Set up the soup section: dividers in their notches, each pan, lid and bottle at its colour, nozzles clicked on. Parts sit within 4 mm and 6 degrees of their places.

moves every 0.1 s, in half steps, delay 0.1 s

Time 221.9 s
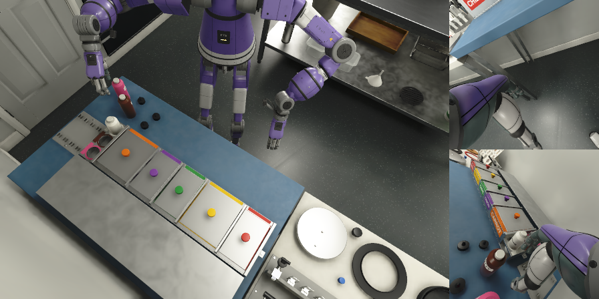C563 R381713433500600499504499400063t515508624i524586625m507585626r490540566e390685527 L559785414504597524516476596096t515512623i521394624m504394625r487393622e613686455

hold
hold
hold
hold
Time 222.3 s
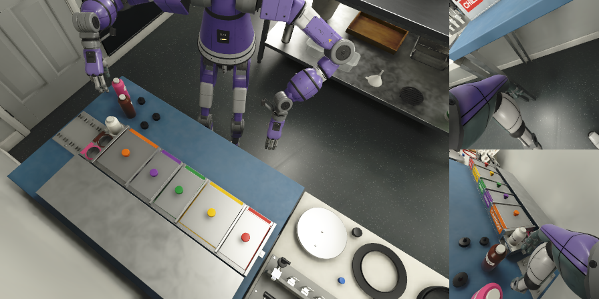C563 R381713432500600500504500400063t515508624i524586625m507585626r490540566e390685527 L559785413504597524516475596096t515512623i521394624m504394625r487393622e613686455

hold
hold
R503500498
R517504490500494500500
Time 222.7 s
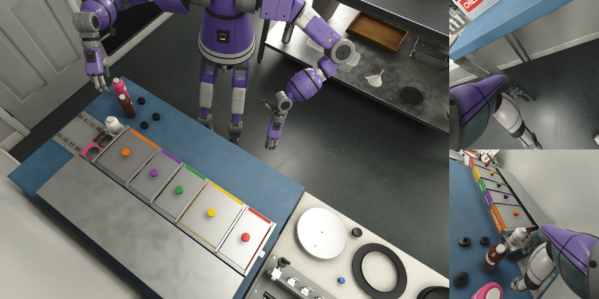C563 R381713433500600500504500400063t515508624i524586625m507585626r490540566e390685527 L559785414504597524516475596096t515512623i521394624m504394625r487393622e613686455

R535510480500488500500
R554516469500484500500
R564520462500482500500
R546528472500486500500
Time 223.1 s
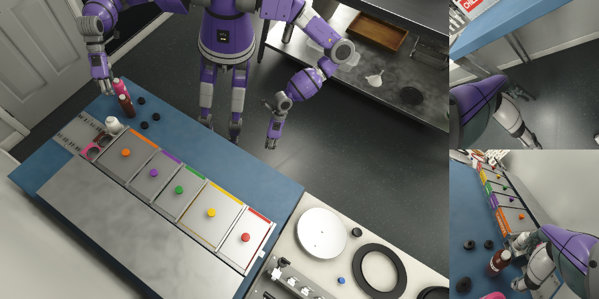C563 R389715428500600500513500401063t515508624i524586625m507585626r490540566e387683522 L559785414504597524516475596096t515512623i521394624m504394625r487393622e613686455

R524530485499492498500
R509522496
hold
R500500500500500500500
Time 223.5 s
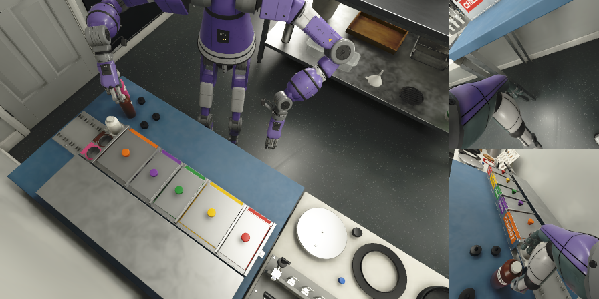C563 R394720425500600500518500402063t515508624i524586625m507585626r490540566e387683521 L558785414504597524516475596096t515512623i521394624m504394625r487393622e613686455

R500500500
R500504500
R500518500
R500534500
R500548500
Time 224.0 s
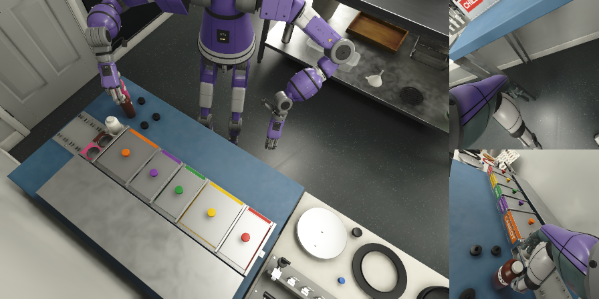C563 R394723425500600500518500402063t515508624i524586625m507585626r490540566e387684521 L558785414504597524516475596096t515512623i521394624m504394625r487393622e613686455

R500554500t500504500i500497500m500497500
R500546500i500498500m500498500
R500532500t500512499i499494500m499495499r500501498
R500518500t500502500i500498500m500498500r500501500
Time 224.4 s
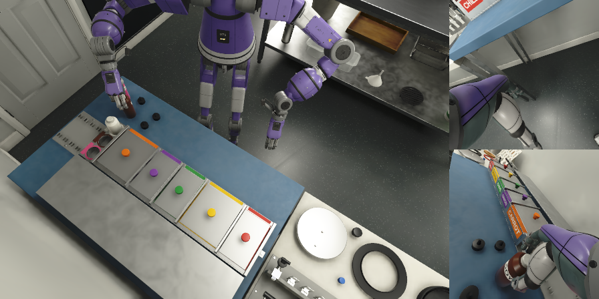C563 R394733425500600500518500402057t515512624i524583625m507583626r490540566e389687522 L558785414504597524516475596096t515512623i521394624m504394625r487393622e613686455

Rt500509499i500494500m500494499r500500499
Rt500496500i500501500m500500501r500499501
Rt500498500i500498500m500498500
Ri500495500m500495500r500500501
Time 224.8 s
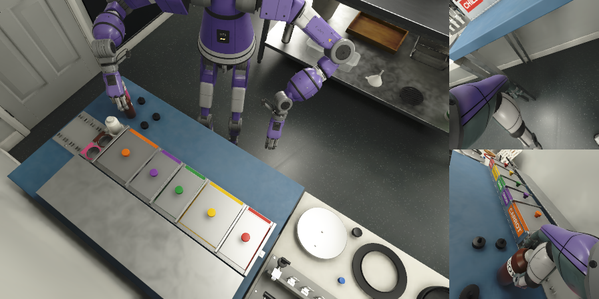C563 R394734425500600500518500402050t515515624i524580625m506580625r490540566e389687522 L558785414504597524516475596096t515512623i521394624m504394625r487393622e613686455

Ri500495500
Ri500495500m500495500
Ri500495500m499500500
Rm500501500
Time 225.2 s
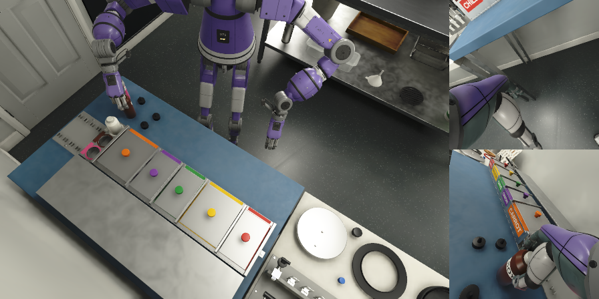C563 R394734425500600500518500402046t515513624i524574625m506575625r490540566e389687522 L558785414504597524516475596096t515512623i521394624m504394625r487393622e613686455

Rt500507500i500499500m500497500
Rt501516498i499496499m500493498r500500497
Rt502524496i499491498m500489497
Rt502523496i499489498r500500497
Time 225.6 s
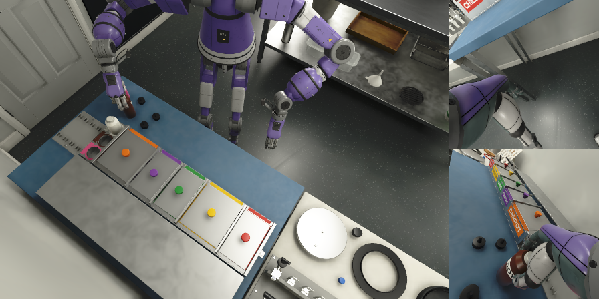C563 R394734425500600500518500402042t515516624i524573625m506574625r490540564e389687522 L558785414504597524516475596096t515512623i521394624m504394625r487393622e613686455

Rt502524495i499487497m500487496r500500497
Rr500500497
Rr500500497
Rr500500497
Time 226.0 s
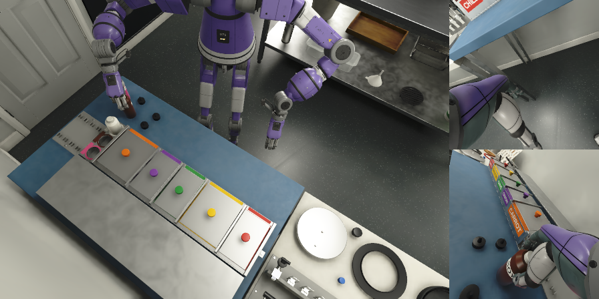C563 R394734425500600500518500402041t515517624i524573625m506573625r490540560e389687522 L558785414504597524516475596096t515512623i521394624m504394625r487393622e613686455

hold
Rm499488497r500501498
Re512520499
Re527544496
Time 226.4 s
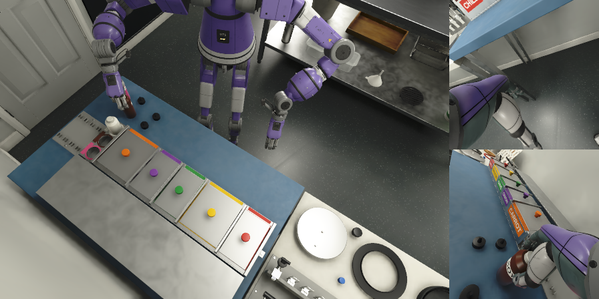C563 R394734425500600500518500402041t515517624i524573625m506573625r490541557e390688522 L558785414504597524516475596096t515512623i521394624m504394625r487393622e613686455

Rt501520496i499489498m500490497r500501499e537558490
Rt500516497i499491498m500491497e540558486
Rr500501499e528540487
Rt501517497r499501499
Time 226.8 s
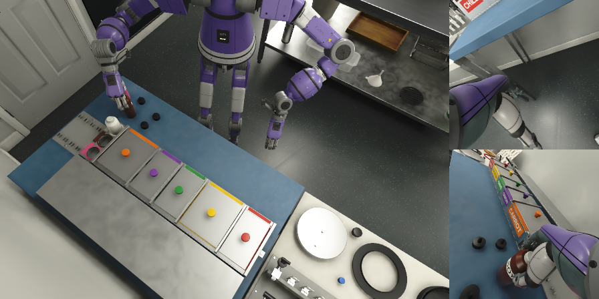C563 R394734425500600500518500402042t515516624i524572625m506573625r490542556e397699520 L558785414504597524516475596096t515512623i521394624m504394625r487393622e613686455

Rt501520496i499490498
Rt501523495i498489498m500489497
Rt501524495
R500498500i498488498
R500484500
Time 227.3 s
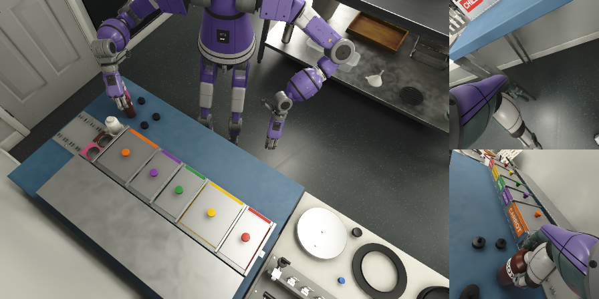C563 R394734425500600500518500402041t515516624i523573625m506573625r489543556e397700520 L558785414504597524516475596096t515512623i521394624m504394625r487393622e613686455

R500462500t501517497i499491498m500492498
R500432500
R500408500t501519497m500491497
R499396496t501521496i499489498m500489497
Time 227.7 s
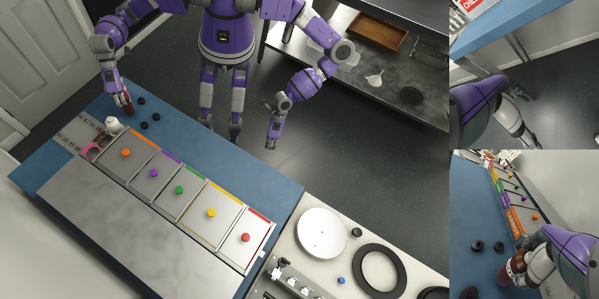C563 R394724425500600500518500402042t515516624i523573625m506573625r489543556e393696518 L558785414504597524516475596096t515512623i521394624m504394625r487393622e613686455

R495394489500498500500t501524495i499488497m500488496
R489398471500496500500
R482408451502494499500
R477432433502492499500
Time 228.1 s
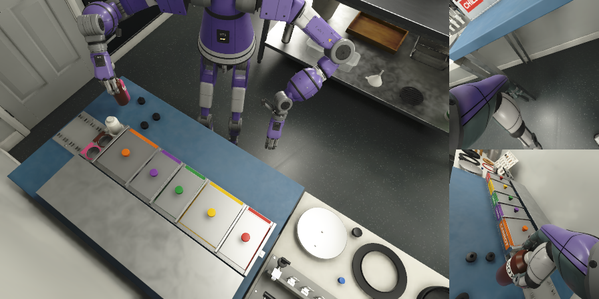C563 R392702421500600500520500402041t515516624i524572625m506573625r489543556e383683508 L558785414504597524516475596096t515512623i521394624m504394625r487393622e613686455

R472456419500490500500
R473474424500492500500
R474486440500496500500e481428460
R477496455498496501500e496482456
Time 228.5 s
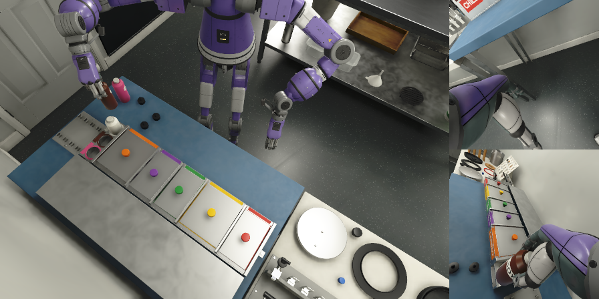C563 R387694405500600502526502403041t515516624i524572625m506573625r489543556e375663498 L558785414504597524516475596096t515512623i521394624m504394625r487393622e613686455

R482498454498494501500e506530447
R482498451e514552433
R477500433500494500500e525558408
R471508418500490500500e534542392
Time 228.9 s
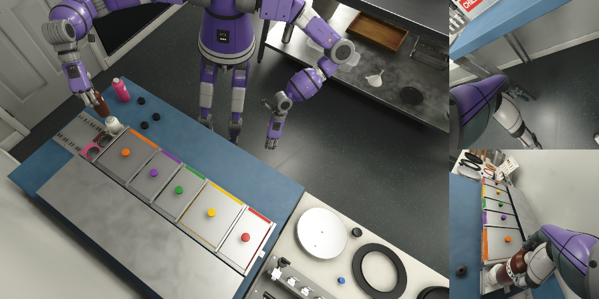C563 R382693395500600501529501404041t515516624i524572625m506573625r489543556e378672483 L558785414504597524516475596096t515512623i521394624m504394625r487393622e613686455

R478534427500490500500
R486564453500494503500
R492584479
R497588495
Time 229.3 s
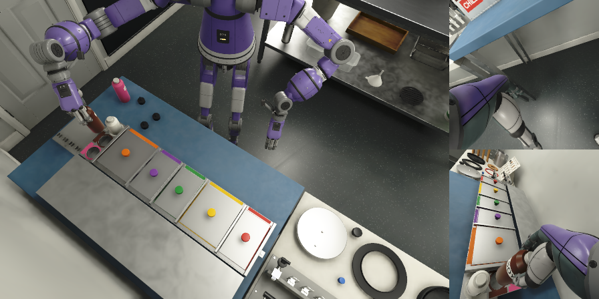C563 R378703382500600502535502406041t515516624i524572625m506573625r489543556e383678471 L558785414504597524516475596096t515512623i521394624m504394625r487393622e613686455

R500572500
R500552500
R500528500
hold
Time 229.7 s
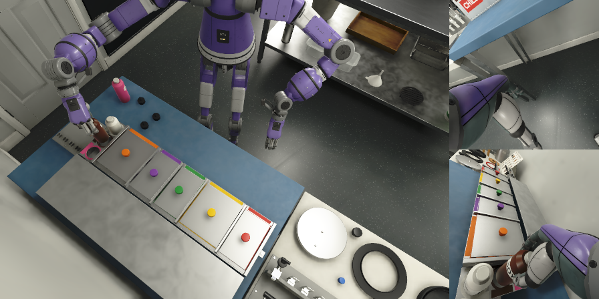C563 R377717382500600502535502406041t515516624i524572625m506573625r489543556e384682473 L558785414504597524516475596096t515512623i521394624m504394625r487393622e613686455

hold
hold
R502512499t503524495
R503528500
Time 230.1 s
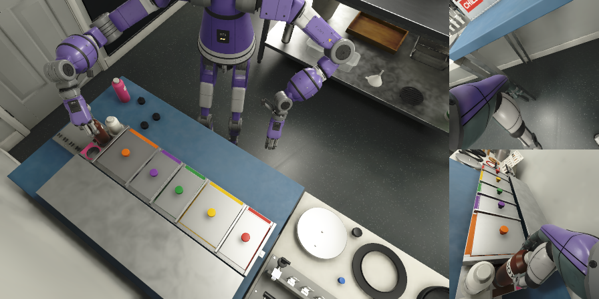C563 R377717382499600501534501406041t515516624i524572625m506573625r489543556e384683473 L558785414504597524516475596096t515512623i521394624m504394625r487393622e613686455

R503542500
R500548500
R500548500
R500542500
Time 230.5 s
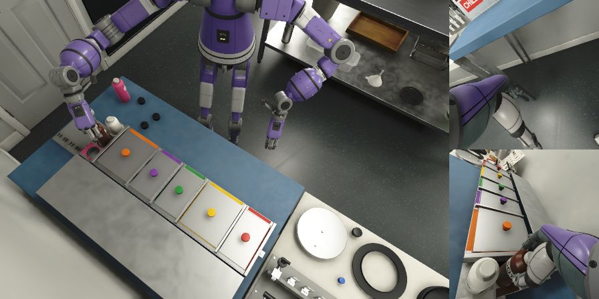C563 R378727382500600502535502406041t516516624i524572625m506573625r489543556e386686474 L558785414504597524516475596096t515512623i521394624m504394625r487393622e613686455

R500530500500500503500
R501522502t501519497i499491499m500492498
R500510500t500506499i500497499m500497499
Rt500499500i500501500m500501500
